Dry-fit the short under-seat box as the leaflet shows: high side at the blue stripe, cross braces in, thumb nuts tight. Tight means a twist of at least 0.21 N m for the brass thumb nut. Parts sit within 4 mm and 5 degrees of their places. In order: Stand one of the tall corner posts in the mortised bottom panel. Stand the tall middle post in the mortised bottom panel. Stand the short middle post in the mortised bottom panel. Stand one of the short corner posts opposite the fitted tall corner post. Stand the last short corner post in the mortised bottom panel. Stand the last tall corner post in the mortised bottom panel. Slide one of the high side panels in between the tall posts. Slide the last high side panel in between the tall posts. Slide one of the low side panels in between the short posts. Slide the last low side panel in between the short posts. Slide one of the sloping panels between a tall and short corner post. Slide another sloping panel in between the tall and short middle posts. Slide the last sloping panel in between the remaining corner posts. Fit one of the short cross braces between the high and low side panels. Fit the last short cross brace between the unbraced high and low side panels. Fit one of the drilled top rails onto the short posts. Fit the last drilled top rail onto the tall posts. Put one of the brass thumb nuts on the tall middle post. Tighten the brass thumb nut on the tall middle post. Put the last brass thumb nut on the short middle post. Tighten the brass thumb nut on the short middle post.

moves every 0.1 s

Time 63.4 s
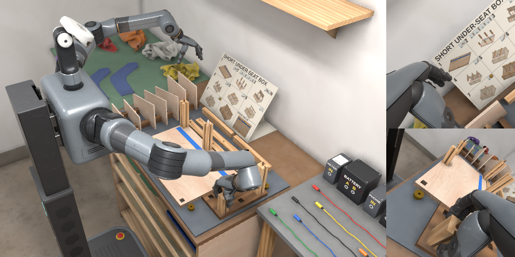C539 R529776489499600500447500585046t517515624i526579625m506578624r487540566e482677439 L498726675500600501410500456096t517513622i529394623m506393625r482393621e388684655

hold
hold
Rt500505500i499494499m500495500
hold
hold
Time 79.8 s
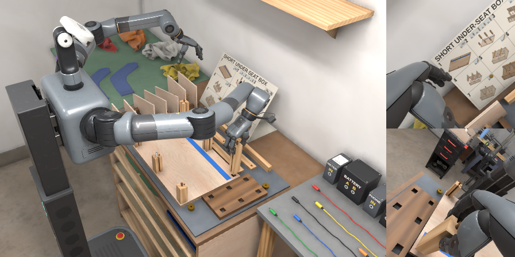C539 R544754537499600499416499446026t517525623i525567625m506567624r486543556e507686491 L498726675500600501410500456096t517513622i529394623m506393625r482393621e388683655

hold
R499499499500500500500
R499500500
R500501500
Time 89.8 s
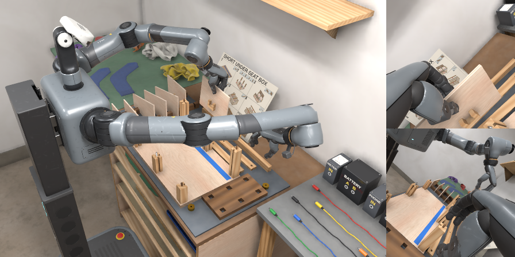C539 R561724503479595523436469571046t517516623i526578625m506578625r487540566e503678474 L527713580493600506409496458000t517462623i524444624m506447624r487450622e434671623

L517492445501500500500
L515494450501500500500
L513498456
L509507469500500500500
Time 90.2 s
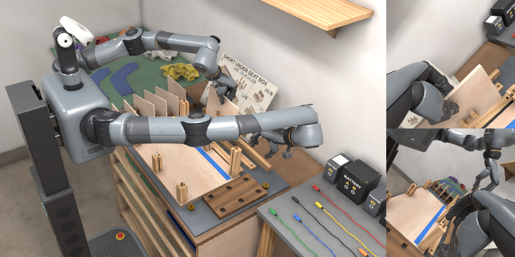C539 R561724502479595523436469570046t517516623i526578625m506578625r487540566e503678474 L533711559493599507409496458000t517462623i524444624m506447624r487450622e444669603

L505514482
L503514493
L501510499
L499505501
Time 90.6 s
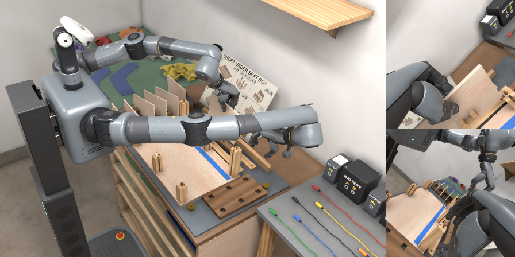C539 R561724503479595523436469570046t517516623i526578625m506578625r487540566e503678474 L534717556493600507410496458000t517462623i524444624m506447624r487450622e446671598

L499502500
hold
hold
L500500500501500500500
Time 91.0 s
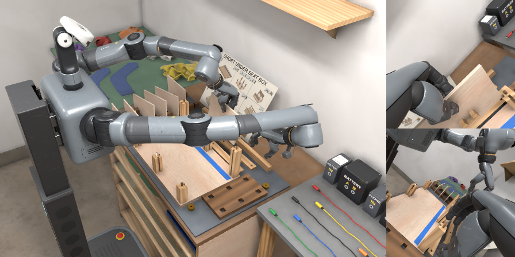C539 R561724503479595523436469570046t517516623i526578625m506578625r487540566e503678474 L534717556493600507409496458000t517462623i524444624m506447624r487450622e445671599

L499501500502501499500
L499502499502502498500
L499502499
L500503500501501499500
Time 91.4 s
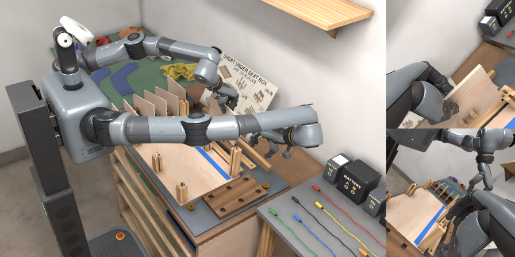C539 R561724503479595523436469570046t517516623i526578625m506578625r487540566e503678474 L534718555495599509409499459000t517462623i524444624m506447624r487450622e445671599

L500505501
L500506500t504471486r500506497
L500505500
L500504499
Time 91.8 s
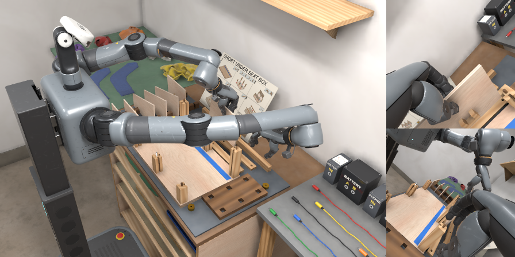C539 R561724503479595523436469570046t517516623i526578625m506578625r487540566e503678474 L535721556495599510408500460000t517462623i524444624m506447624r487450621e446672599

L500502498
L500500498
L499499498500501500500
L499500499
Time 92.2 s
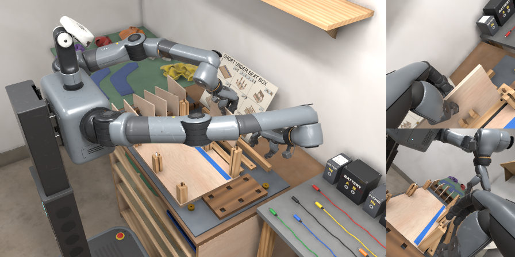C539 R561724503479595523436469570046t517516623i526578625m506578625r487540566e503678474 L535721555495599510408500460000t517462623i524444624m506447624r487450621e446673599

L499500500500501500500
L498500500500501500500
L498500499500501500500
L500500499
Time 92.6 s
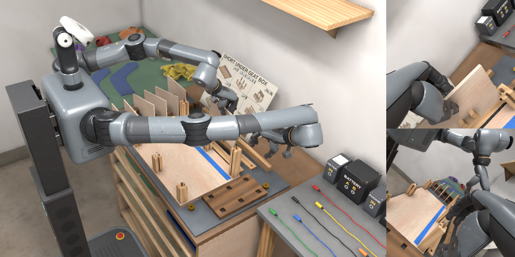C539 R561724503479595523436469570046t517516623i526578625m506578625r487540566e503678474 L534722555496599510408500462000t517462623i524444624m506447624r487450621e446673599

L502500499500499500500
L502501499
L502501498499500500500
L502501498499501499500
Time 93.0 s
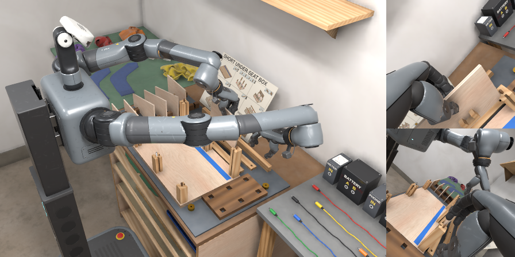C539 R561724503479595523436469570046t517516623i526578625m506578625r487540566e503678474 L535722554495599509408499461000t517462623i524444624m506447624r487450621e446673598

L501500499499501499500
L500500500
hold
Lm500509496r500506496
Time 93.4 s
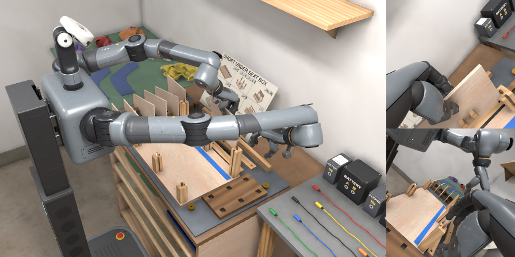C539 R561724503479595523436469570046t517516623i526578625m506578625r487540566e503678474 L535722554496600508408500462000t517462623i524444624m506447624r487450621e446673599

hold
hold
L500499500500501500500
L499499500499501499500
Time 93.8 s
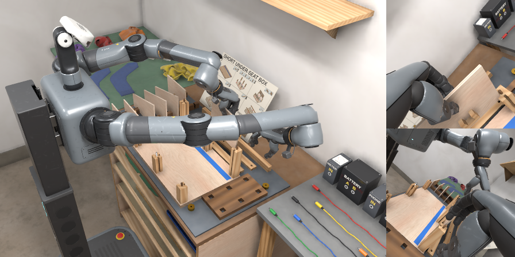C539 R561724503479595523436469570046t517516623i526578625m506578625r487540566e503678474 L536722553496600508407500463000t517462623i524444624m506447625r487450620e446673599

L499499500499501499500
L499500500499501499500
hold
hold
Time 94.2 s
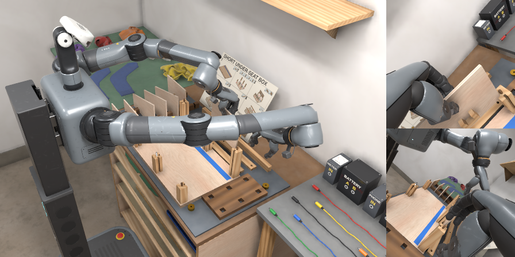C539 R561724503479595523436469570046t517516623i526578625m506578625r487540566e503678474 L535722553498600507407500463000t517462623i524444624m506447625r487450620e446674600

hold
L499499502499501500500
L499499503498501499500
L498501503497501499500
L498502503497500499500
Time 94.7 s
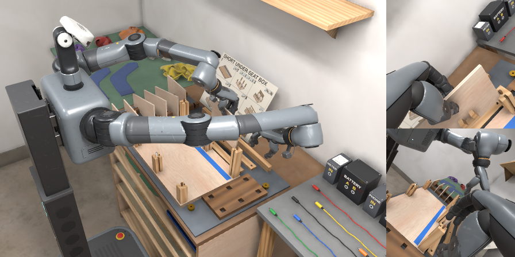C539 R561724503479595523436469570046t517516623i526578625m506578625r487540566e503678474 L535723554499600505406500465000t517462623i524444624m506447625r487450620e445674603

L498502503498500499500
L498502502498500498500
L498502502
L498501503
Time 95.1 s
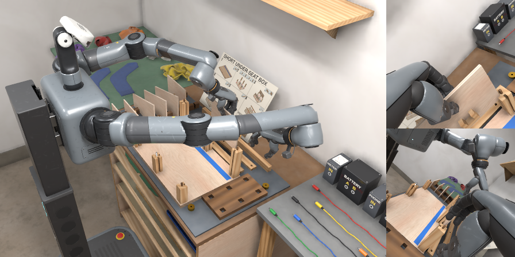C539 R561724503479595523436469570046t517516623i526578625m506578625r487540566e503678474 L535724555501600502407501464000t517462623i524444624m506447625r487450620e444675606

hold
L498500501500499500500
hold
L499499499500499500500
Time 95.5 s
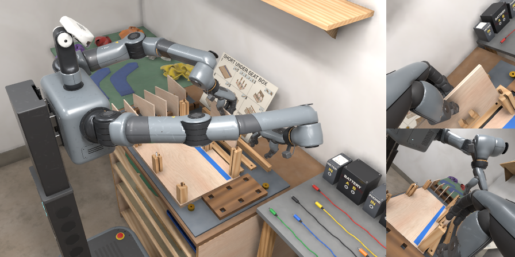C539 R561724503479595523436469570046t517516623i526578625m506578625r487540566e503678474 L534724556501600501407501464000t517462623i524444624m506447625r487450620e444675607

L499499499500498500500
hold
L499500502499500500500
L499501503499501500500
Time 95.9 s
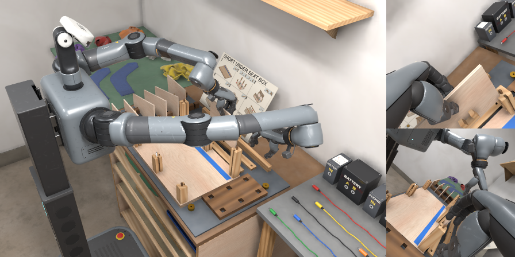C539 R561724503479595523436469570046t517516623i526578625m506578625r487540566e503678474 L534724556501600501407501462000t517462623i524444624m506447625r487450620e444675607

hold
L499500501
hold
hold
L499503500
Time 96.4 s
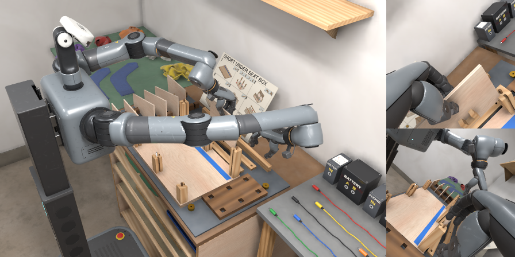C539 R561724503479595523436469570046t517516623i526578625m506578625r487540566e503678474 L534724556501600501407501463000t517462623i524444624m506447625r487450620e444675607

L499508501
L500516501500501499500m500509495r500505498
L500523501e501514504
L499527500499500499500
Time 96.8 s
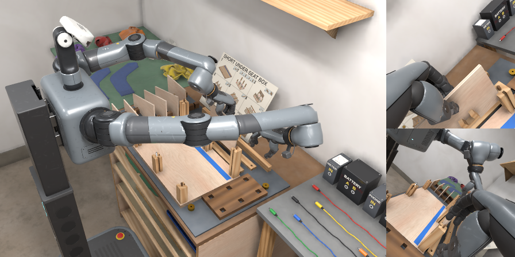C539 R561724503479595523436469570046t517516623i526578625m506578625r487540566e503678474 L534731557502600501407502463000t517462623i524444624m506447625r487450621e444678609

L499528500
L499528501
L499528501
L499528500
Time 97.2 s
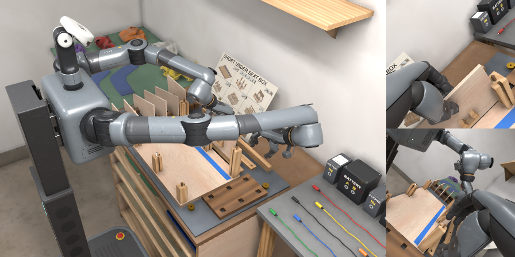C539 R561724503479595523436469570046t517516623i526578625m506578625r487540566e503678474 L533743557502600500407502463000t517462623i524444624m506447624r487450621e444684609

L499527501
L499524501499500499500
L499521500
L499516500
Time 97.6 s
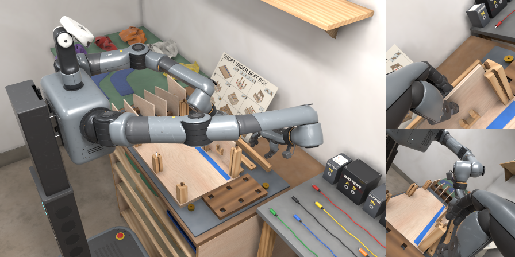C539 R561724503479595523436469570046t517516623i526578625m506578625r487540566e503678474 L533754557503600499407502463000t517462623i524444624m506447624r487450621e445689609

L499511500
L500508500
L500506500
L500503501
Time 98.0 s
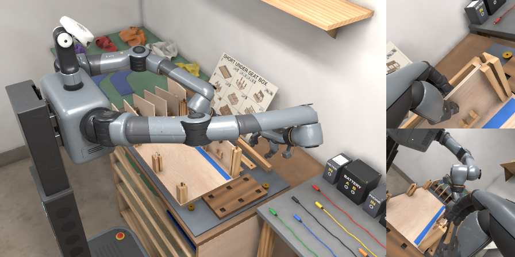C539 R561724503479595523436469570046t517516623i526578625m506578625r487540566e503678474 L533759557503600499407502463000t517462623i524444624m506447624r487450621e445691609

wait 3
L500500500t501485495i499509497m500505498r500502499
Lt500499500i500501500m500501500r500501500
Lt500501500i500499500m500499500r500499500
Lt500501500i500498500m500498500r500498500
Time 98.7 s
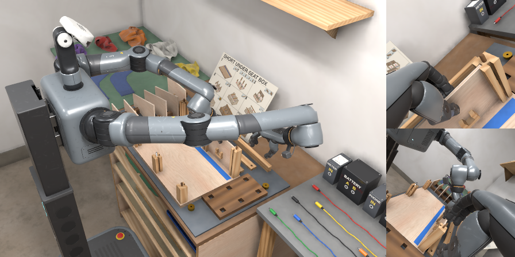C539 R561724503479595523436469570046t517516623i526578625m506578625r487540566e503678474 L533759557503600499407502463004t517464624i524443625m506446625r487450621e445691609

Lt500501499i500498499m500497499r500497500
Lt500502500i500497500m500497500r500497500
Lt500508500i501491500m500490500r499489500
Lt500510500m500489500r499491500
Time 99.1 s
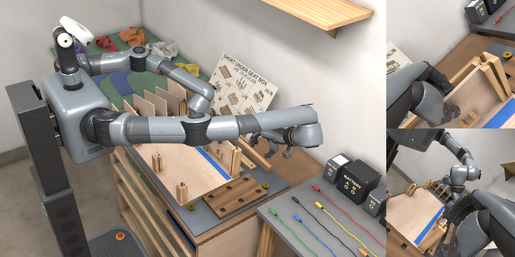C539 R561724503479595523436469570046t517516623i526578625m506578625r487540566e503678474 L533759557503600499407502463014t517469623i525437625m506439625r486443621e445691609

Lt500507500r499488500
Li500498500r499492500
hold
hold
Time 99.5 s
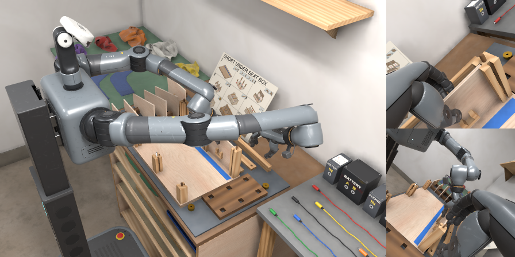C539 R561724503479595523436469570046t517516623i526578625m506578625r487540566e503678474 L533759557503600499407502463025t517474623i525433625m506433624r486433621e445691609

hold
hold
L499497500
L499494500
L500488500
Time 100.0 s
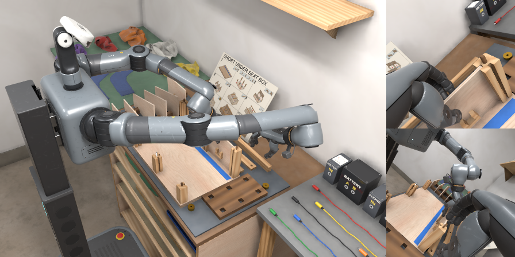C539 R561724503479595523436469570046t517516623i526578625m506578625r487540566e503678474 L533757557503600499407502463025t517474623i525433625m506433624r486432621e445690609

L500481500
L499475501
L498470502
L495470510
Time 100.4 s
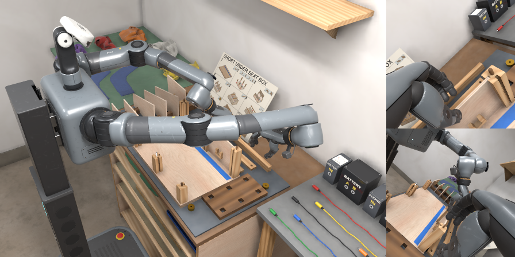C539 R561724503479595523436469570046t517516623i526578625m506578625r487540566e503678474 L533746558503600499407502463025t517474623i525433625m506433624r486432621e444685610

L489476522
L484484534
L481491543500499501500e478498537
L479496548e473499539
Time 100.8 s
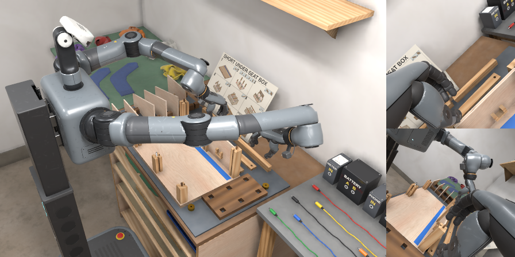C539 R561724503479595523436469570046t517516623i526578625m506578625r487540566e503678474 L526740573503600499407502462025t517474623i525433625m506433624r486432621e437681623

L477500549e471499537
L477500549
L478500549
L477500549500499501500
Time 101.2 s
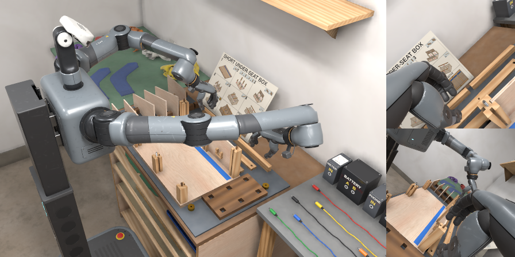C539 R561724503479595523436469570046t517516623i526578625m506578625r487540566e504678474 L516740595503600499407502462025t517474623i525433625m506433624r486432621e423681639

L477500550
L477500549
L478500549
L478500549501499501500
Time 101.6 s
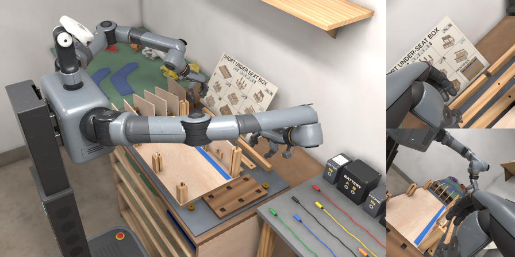C539 R561724503479595523436469570046t517516623i526578625m506578625r487540566e504678474 L506740616502600499408502461025t517474623i525433625m506433624r486432621e407681649

L477500550
L477500548
L478500549
L478500550500499501500
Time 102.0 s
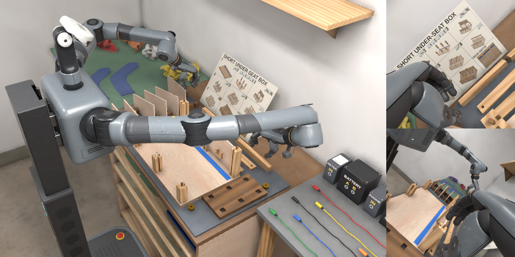C539 R561724503479595523436469570046t517516623i526578625m506578625r487540566e503678474 L497740637502600500408501461025t517474623i525433625m506433624r486432621e391680654

L478500549
L477501549
L477501549
L479504546500499500500
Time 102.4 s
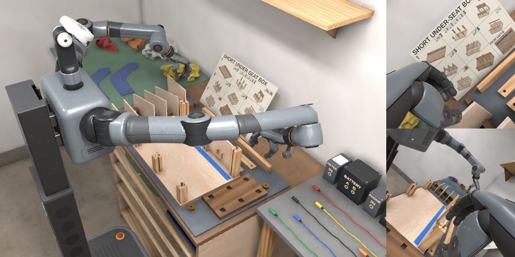C539 R561724503479595523436469570046t517516623i526578625m506578625r487540566e503678474 L487740659501600500408501460025t517474623i525433625m506433624r486432621e378681656

L482509540
L488515528
L494521514
L498521504
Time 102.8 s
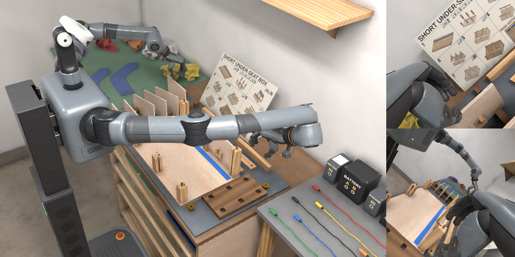C539 R561724503479595523436469570046t517516623i526578625m506578625r487540566e503678474 L482747669501600500409501459025t517474623i525433625m506433624r486432621e373683656

L500514500
L500507499
L500503499
hold
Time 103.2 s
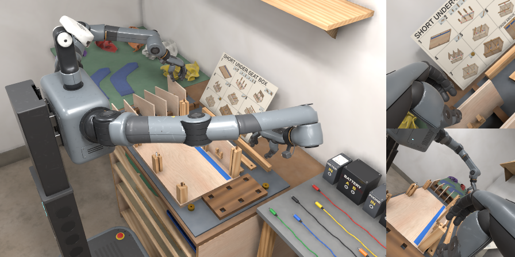C539 R561724503479595523436469570046t517516623i526578625m506578625r487540566e503678474 L483750669501600500409501459025t517474623i525433625m506433624r486432621e373684656

hold
hold
L500502500
L499506501
L498512501
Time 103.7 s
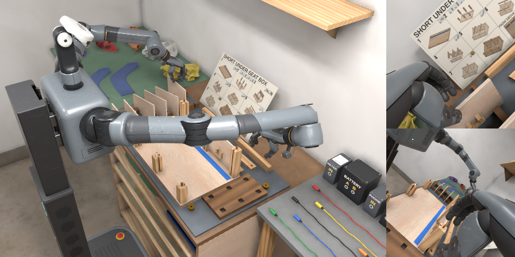C539 R561724503479595523436469570046t517516623i526578625m506578625r487540566e503678474 L482752669501600500409501459025t517474623i525433625m506433624r486432621e373685656

L499517501e502501500
L499520501
L500518500
L500515500
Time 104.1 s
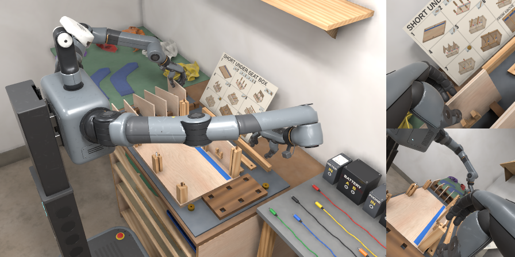C539 R561724503479595523436469570046t517516623i526578625m506578625r487540566e503678474 L482760669501600500409501459025t517474623i525433625m506433624r486432621e375686656

L500509500
hold
hold
hold
L500500500t500495500i500505500m500504500r500504500
